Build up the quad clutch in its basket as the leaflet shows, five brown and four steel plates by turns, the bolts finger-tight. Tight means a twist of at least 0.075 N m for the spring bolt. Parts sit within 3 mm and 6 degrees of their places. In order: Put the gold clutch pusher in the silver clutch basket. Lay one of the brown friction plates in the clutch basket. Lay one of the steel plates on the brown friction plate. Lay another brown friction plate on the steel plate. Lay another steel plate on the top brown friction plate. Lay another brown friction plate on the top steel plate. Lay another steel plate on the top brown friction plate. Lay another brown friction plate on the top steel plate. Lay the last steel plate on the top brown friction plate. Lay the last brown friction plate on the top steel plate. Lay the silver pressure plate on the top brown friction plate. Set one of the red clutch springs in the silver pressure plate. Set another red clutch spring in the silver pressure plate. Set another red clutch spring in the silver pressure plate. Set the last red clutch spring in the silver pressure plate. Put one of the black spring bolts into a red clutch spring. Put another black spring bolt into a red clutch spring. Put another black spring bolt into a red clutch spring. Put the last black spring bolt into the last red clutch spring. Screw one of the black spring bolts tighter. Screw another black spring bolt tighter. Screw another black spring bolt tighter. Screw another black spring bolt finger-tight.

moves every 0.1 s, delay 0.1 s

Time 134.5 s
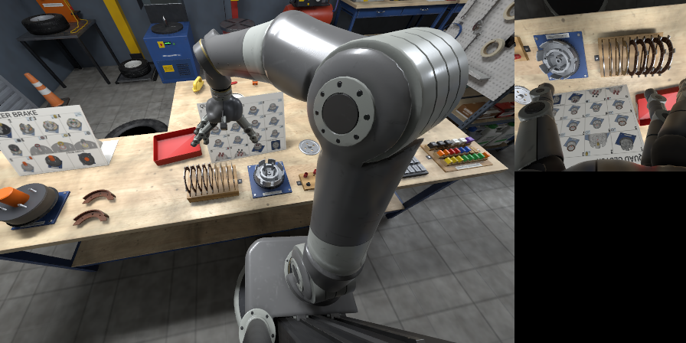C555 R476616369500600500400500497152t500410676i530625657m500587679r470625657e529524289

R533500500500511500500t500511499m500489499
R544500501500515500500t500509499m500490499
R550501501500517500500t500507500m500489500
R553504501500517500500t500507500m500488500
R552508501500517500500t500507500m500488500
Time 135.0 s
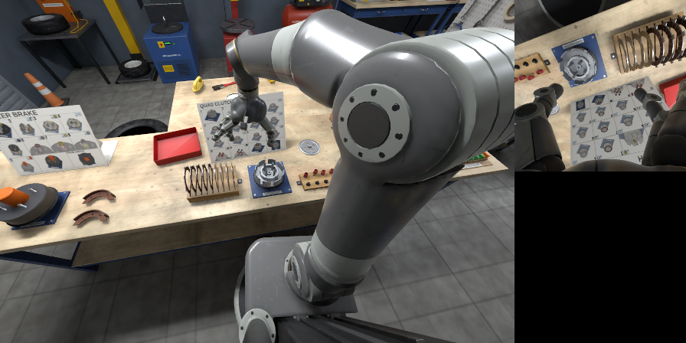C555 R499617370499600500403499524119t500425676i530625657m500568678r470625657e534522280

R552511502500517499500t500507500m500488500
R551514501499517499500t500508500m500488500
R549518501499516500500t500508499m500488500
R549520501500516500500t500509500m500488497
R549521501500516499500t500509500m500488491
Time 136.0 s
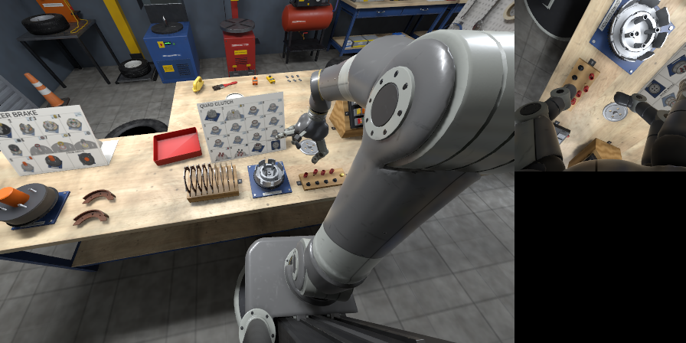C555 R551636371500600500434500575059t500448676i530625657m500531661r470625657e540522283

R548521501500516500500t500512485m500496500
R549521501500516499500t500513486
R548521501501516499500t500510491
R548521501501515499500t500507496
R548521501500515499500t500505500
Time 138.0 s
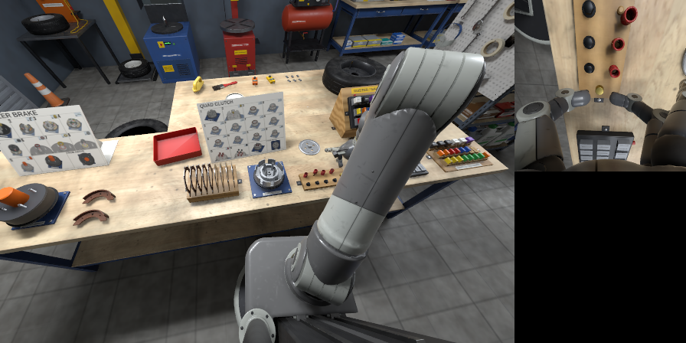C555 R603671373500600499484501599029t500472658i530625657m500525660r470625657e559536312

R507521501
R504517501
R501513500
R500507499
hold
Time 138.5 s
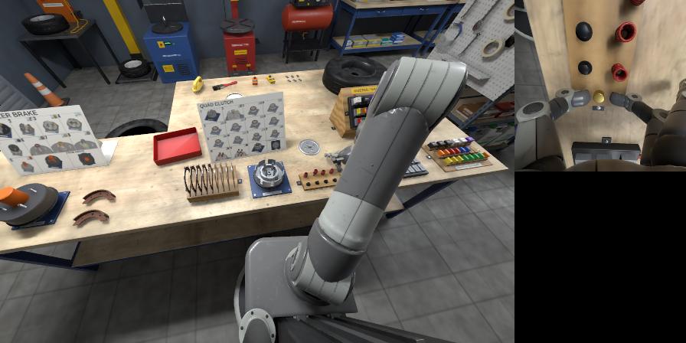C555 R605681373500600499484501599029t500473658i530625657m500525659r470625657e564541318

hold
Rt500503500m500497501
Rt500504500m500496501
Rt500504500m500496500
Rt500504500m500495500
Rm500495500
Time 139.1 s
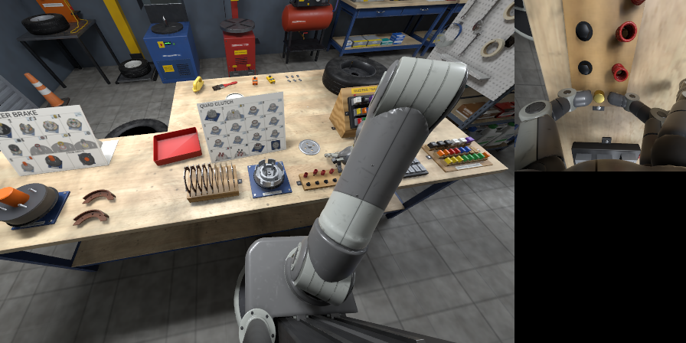C555 R605681373500600500484500599021t500476658i530625657m500520660r470625657e564541318

Rt500503500m500495500
Rt500503500m500495500
Rt500501500m500500501
Rt500500499i500498502m500498499r500498502
Rt500502498i500493506m500496497r500493506
Ri500493506r500493506
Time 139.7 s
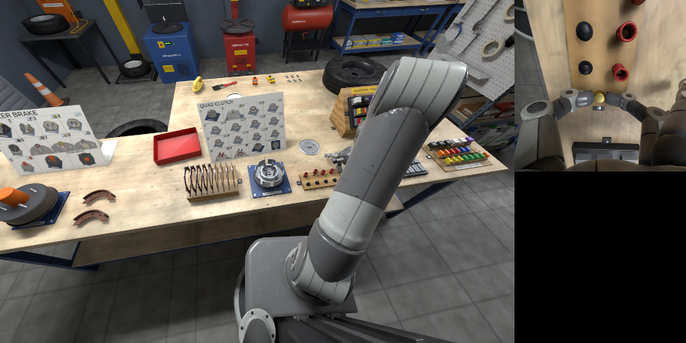C555 R605681373500600500484500599015t500478658i530624658m500516660r470624658e564541318

Rt500503499i500492506m500495498r500492506
Ri500492506r500492506
Ri500492506r500492506
Ri500492505r500492505
R500499500i500492505r500492505
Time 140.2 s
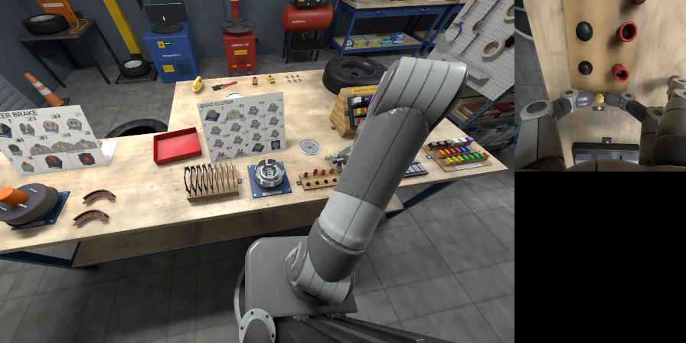C555 R605681373500600499484501599014t500479657i530611667m500515659r470611667e564541318

R500490500i500493504r500493504
R499480500i500493504r500493504
R494475500
R487476500
R474480499
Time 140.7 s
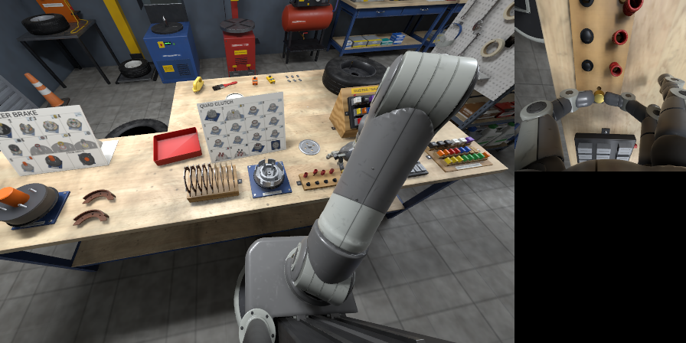C555 R603672373500600500484500599014t500479657i530601673m500516659r470601673e561538314

R461483499
R453484499
R451485498
R450486498
R450486498
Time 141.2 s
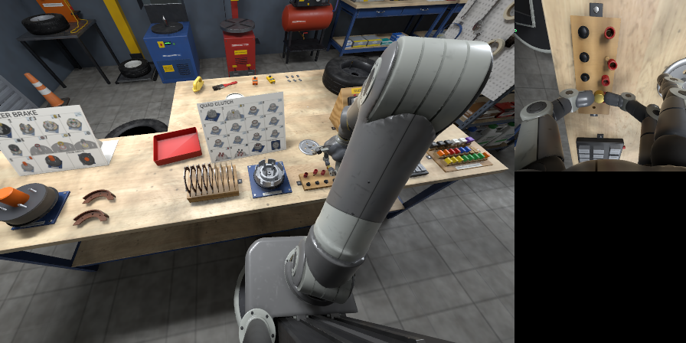C555 R578662372501600500484500599014t500479657i530601673m500515659r470601673e548529303

R450485498
R450485498
R450485498
R450485499
R449487498
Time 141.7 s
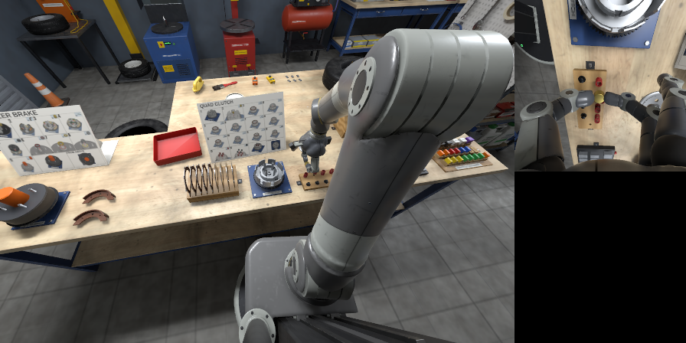C555 R553655371501600500484500599014t500479657i530601673m500515659r470601673e541525295

R449489498
R449493498
R449496499
R452502499
R458508498
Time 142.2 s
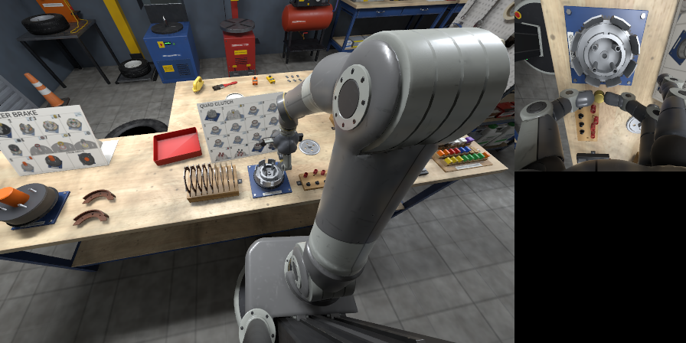C555 R525651370501600500484500599014t500479657i530601673m500515659r470601673e535524291

R474514499
R489516499
R498511499
R500504500
hold
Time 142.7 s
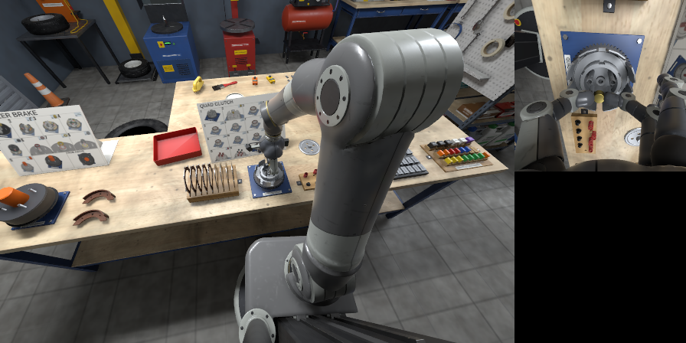C555 R515657370500600499484501599014t500479657i530601673m500515659r470601673e532526295

hold
R500509501
R499518502501499501500
R498521502
R499518501500500500500
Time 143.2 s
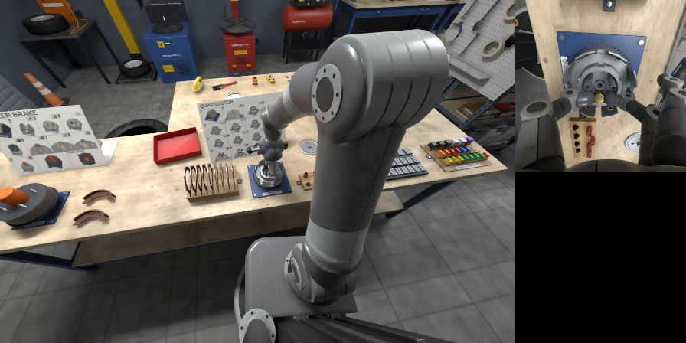C555 R514662370499600500483500599014t500479657i530601673m500515659r470601673e531527298

R500511499
hold
hold
hold
R500502500
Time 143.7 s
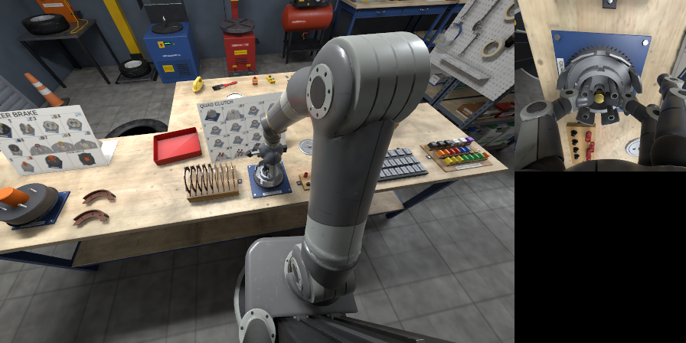C555 R514666370500600500483500599014t500479657i530601673m500515659r470601673e530528302

R501505500
hold
hold
hold
Rm500497499
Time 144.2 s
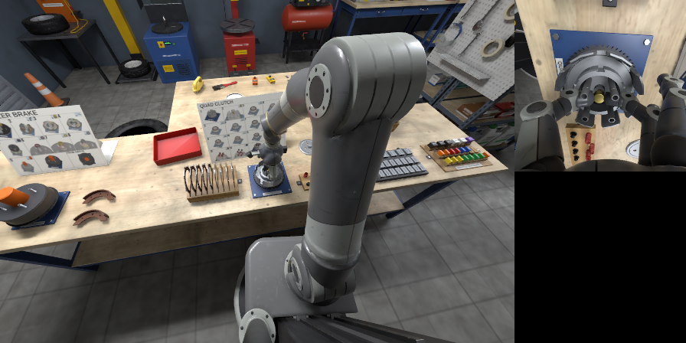C555 R514668370500600500483500599014t500479657i530601673m500515659r470601673e530529302

Rt500501500m500499500
Rt500499500m500501500
Rt500498500m500502500
Rt500496500m500503500
hold
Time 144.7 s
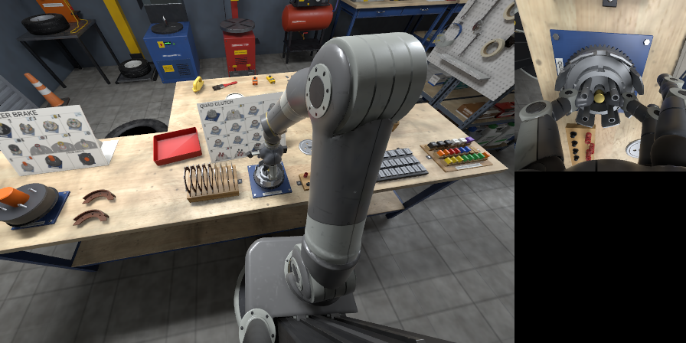C555 R514668370500600500483500599017t500477658i530601673m500517660r470601673e530529302

Rt500499500i500510494m500503500r500510494
Ri500514491r500514491
Ri500514491m500502500r500514491
Rt500501500i500512492r500512492
Ri500509493r500509493
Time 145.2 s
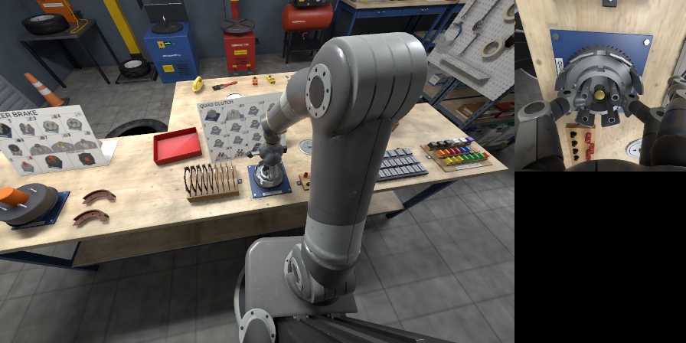C555 R514668370500600500483500599022t500476658i530617663m500521660r470617663e530529302

hold
Ri500502498r500502498
R500498500i500505496r500505496
R500488500i500505496r500505496
R499475500i500505496r500505496
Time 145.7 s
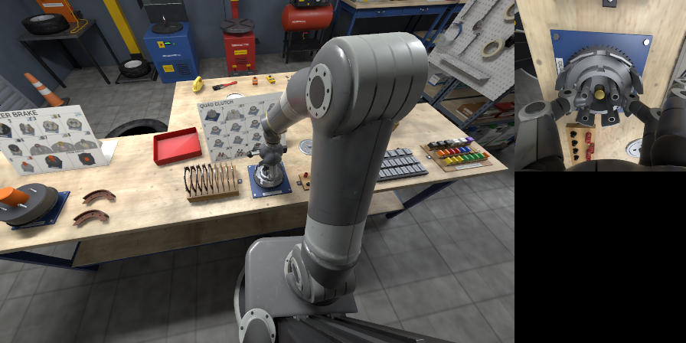C555 R514665370500600500483500599022t500476658i530621660m500521660r470621660e531528301

R496461498500500499500i500503497r500503497
R490453497500500497500t500496500m500504500
R476457494501500494500t500488501i500503497m500513500r500503497
R462466491501500491500t500484507i500505496m500520512r500505496
R452475489501500488500t500478517m500520516
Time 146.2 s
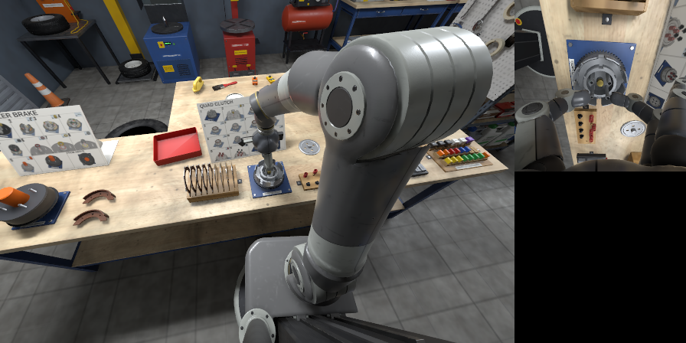C555 R507645369506600502483499599036t500470658i530621660m500529661r470621660e531524289

R447482488501500487500t500475516i500502498m500524514r500502498
R446486488502500488500t500473510m500526507
R446489488502500488500t500473504m500528503
R445492488501500489500t500474501m500528500
R444495488501500490500t500478500m500520499
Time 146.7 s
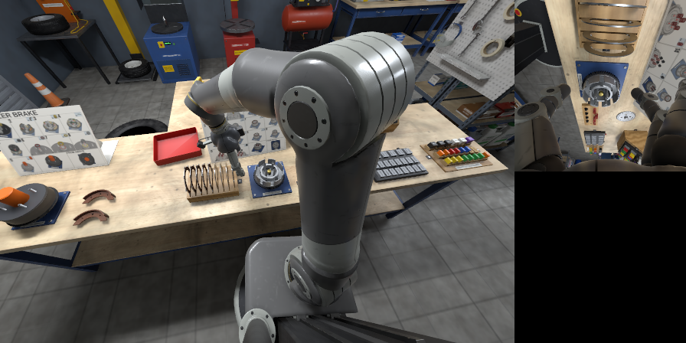C555 R476636361530595505484500599124t500427677i530625657m500575679r470624657e517527293

R444498488501500490500
R445500488502499490500t500492500
R445501489502499491500t500496499m500501500
R445501489501500491500
R445501489501500491500
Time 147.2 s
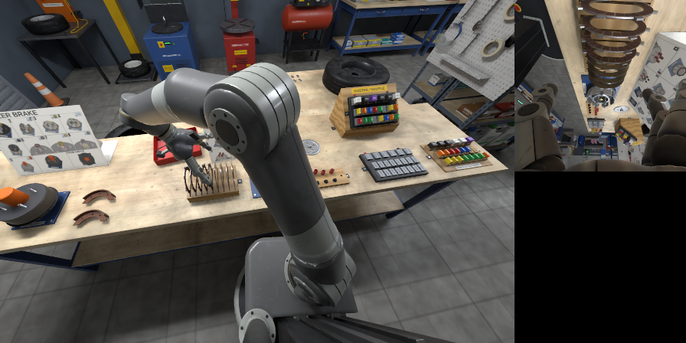C555 R446635355546588508484500599149t500413676i530624657m500586678r470624657e493540302

R446504489501499491500t500499500
R452514490501499492500
R461524492501500494500
R476527496
R490523499
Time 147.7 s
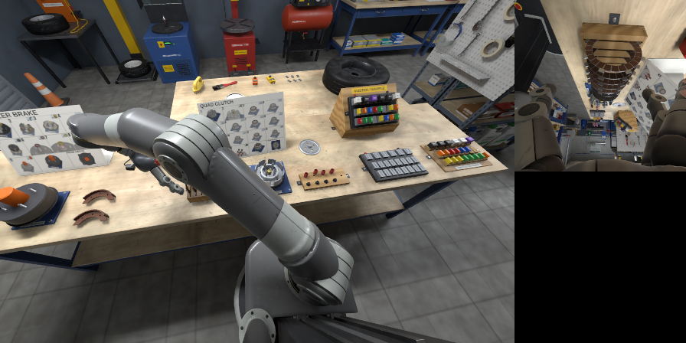C555 R423643350557582509484500599150t500412676i530624657m500586678r470624657e471560303

R498512500
R500503500
hold
R501500501
hold
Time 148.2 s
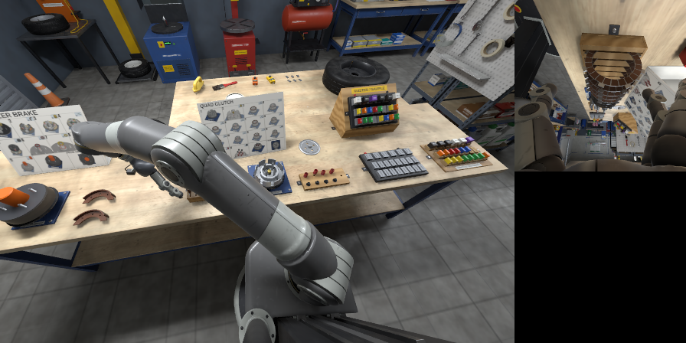C555 R422646350557582509484500599150t500412676i530624657m500586678r470624657e469562304

hold
R500508500
R501516500
R501519500
R501516500500499500500
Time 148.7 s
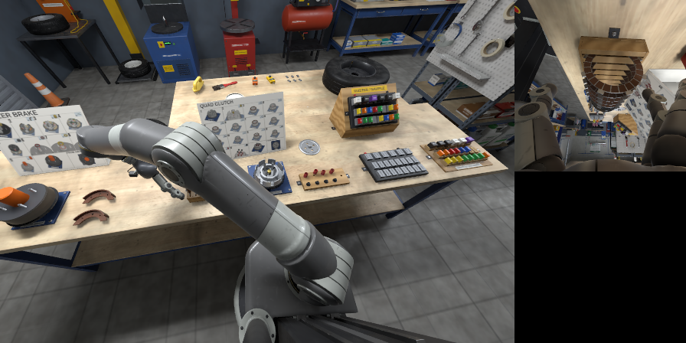C555 R422651350557582509484500599150t500412676i530624657m500586678r470624657e469563304

R500514503
R499514506500500500500
R499514507
R499512507
R499506511
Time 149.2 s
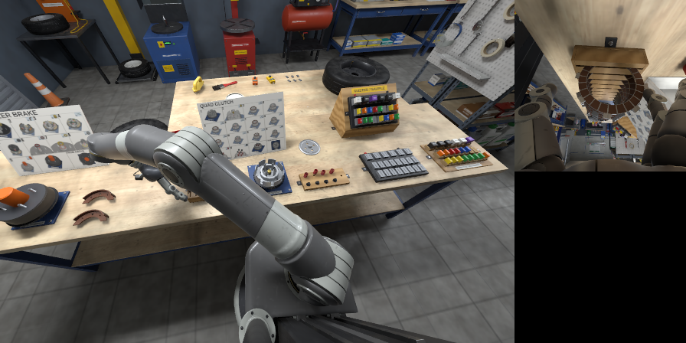C555 R422659353557582510483500599151t500412676i530624657m500587678r470624657e467567306

R498503515m500498501
R498508511
R500515503m500499500
R500511500
Rm500501500
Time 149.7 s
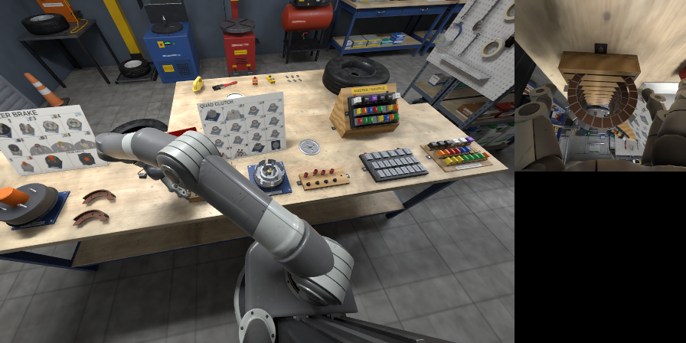C555 R421664357557582509483500599149t500412676i530624657m500585678r470624657e465573309

Rm500501500
hold
hold
R500500503
R500500505t500504500m500496500
R500500504t500512500m500488500
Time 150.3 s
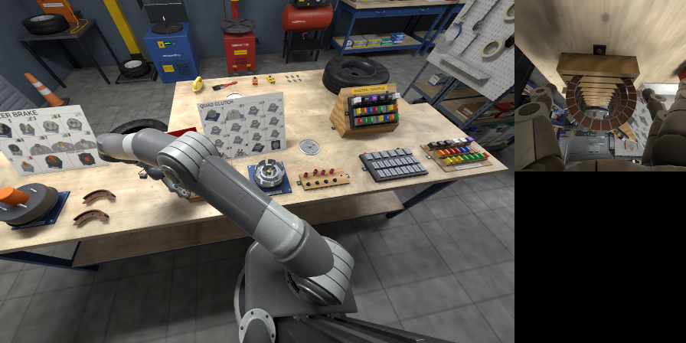C555 R421664358557582510483500599150t500412676i530624657m500586678r470624657e465573310

R500500502500500501500t500512500m500488500
Rt500509500m500489500
Rt500497501i500499501m500497501r500499501
Rt500498501i500495505m500496502r500495504
Rt500501501i500493506m500493502r500493506
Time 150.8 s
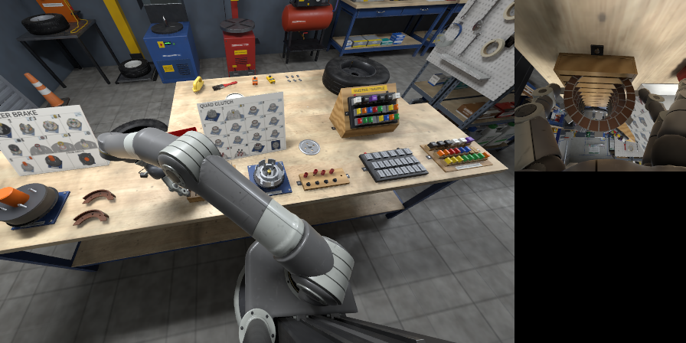C555 R421664359556582510483500599136t500417676i530623658m500577678r470623658e465573310

Rt500505501i500495504m500494501r500492506
Ri500497502r500493506
Rr500494504
hold
Ri500504497r500499500
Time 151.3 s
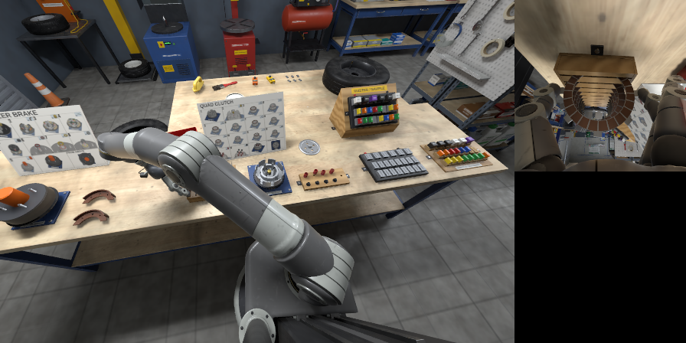C555 R421664359556582510483500599134t500419676i530612667m500576678r470612667e465573310

Rr500499501
R501498500
R500489500
R500478500
R500468499500500501500
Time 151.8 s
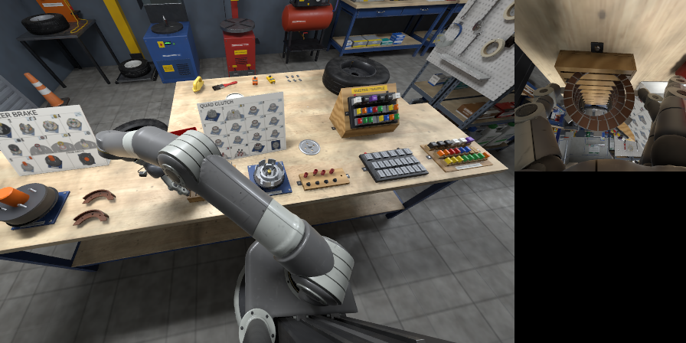C555 R421659359556582510483500599134t500419676i530615665m500576678r470611668e466571309

R499460499500500502500
R499453500499500502500
R501449500499500503500
R510452501499500507500
R521457502498500511500
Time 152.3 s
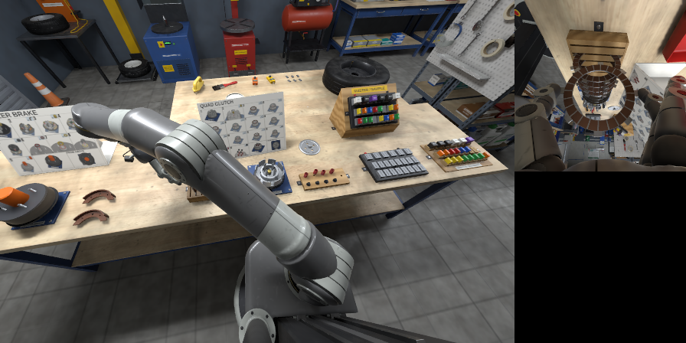C555 R421637359551585509483500598134t500419676i530615665m500576678r470611668e470563306

R530470503497501515500
R535484504496501517500e559455499
R538494504496500517500
R539499504497500518500
R540502503497501518500
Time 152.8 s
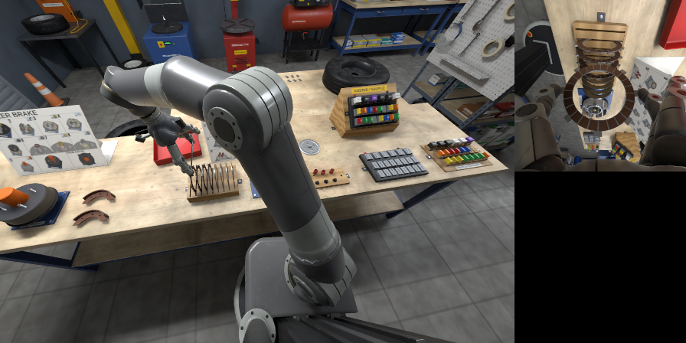C555 R438627361524597504483500598134t500419676i530615665m500576678r470611668e497539304

R540503503497501518500
R540503505497501518500
R540503505497500518500
R541505505497500518500
R541506505496500518500
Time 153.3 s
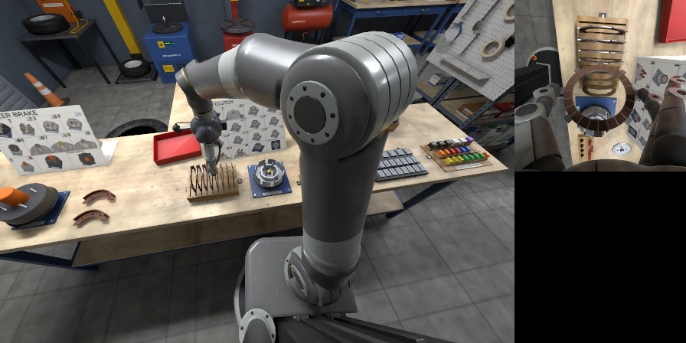C555 R459629363490600499483499599134t500419676i530615665m500576678r470611668e522526293

R541508505496500518500
R542510506496500518500
R543511506496501518500
R543512506497501518500
R543514506497500518500
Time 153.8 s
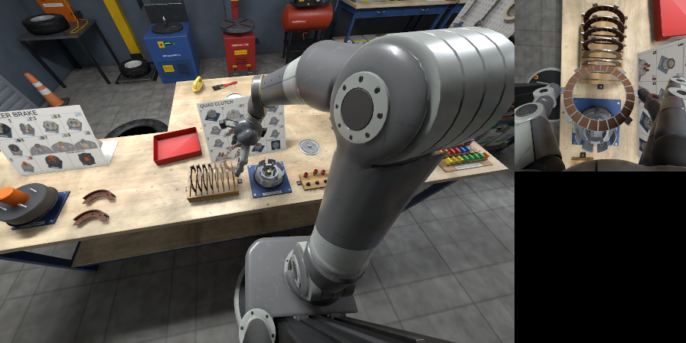C555 R481634365458590493483500599134t500419676i530615665m500576678r470611668e534523287

R543516506496500518500
R544518508496500517500
R545519507497500517500
R543520506497500518500
R541522506497500516500
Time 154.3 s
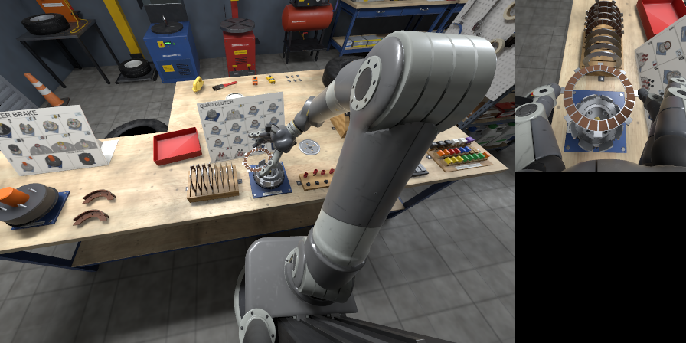C555 R505643369430571488483500599134t500419676i530615665m500576678r470611668e545528301

R531527505497500512500
R518530502498500508500
R508527501
R503521500
R500511499
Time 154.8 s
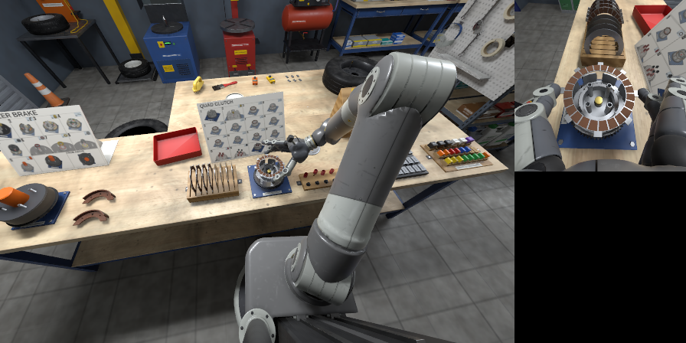C555 R517657371419557486483500599134t500419676i530615665m500576678r470611668e559540319

hold
hold
R500500500
R500501500
R500507501500500501500
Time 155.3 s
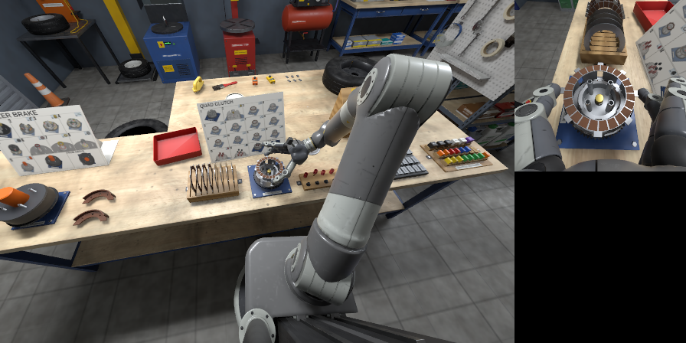C555 R517659371420558486483500599134t500419676i530615665m500576678r470611668e559541320

R500513501
R501515501499500501500
R501514500
R500513499
R500513500
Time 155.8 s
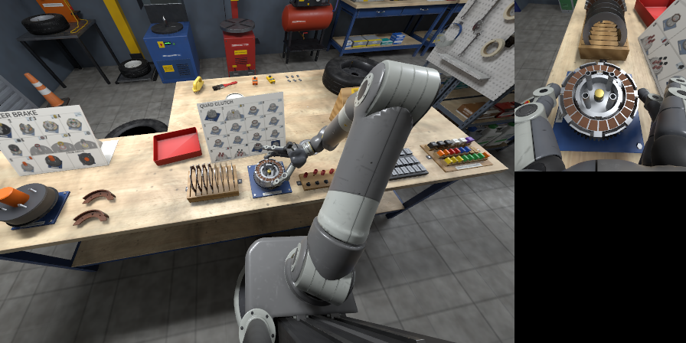C555 R517665371419556486483501599134t500419676i530615665m500576678r470611668e561545325

R500513500
R500511500
R500506500
hold
hold
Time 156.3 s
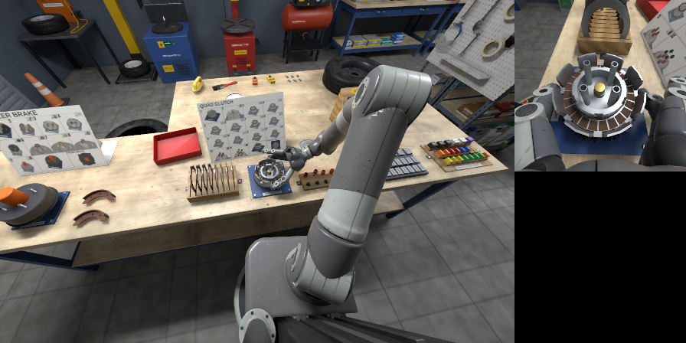C555 R517671371419556486483501599134t500419676i530615665m500576678r470611668e563549328

Rt500502500i500501499m500496501
Rt500501500m500499500
Rt500499500i500501500m500501500
Rt500498500m500502500
Rt500497500m500503500
Rt500496500m500504500
Ri500505496m500506500r500506495
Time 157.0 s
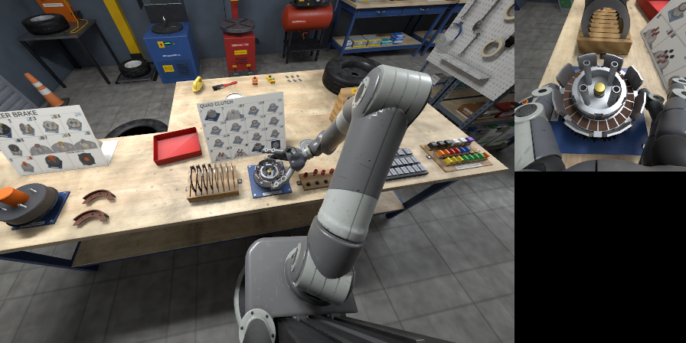C555 R517671371419556486483501599140t500416676i530615665m500579678r470611668e563549328

Ri500507494r500510492
Ri500508494r500511492
Rr500508494
Ri500503497
Ri500502498r500502498
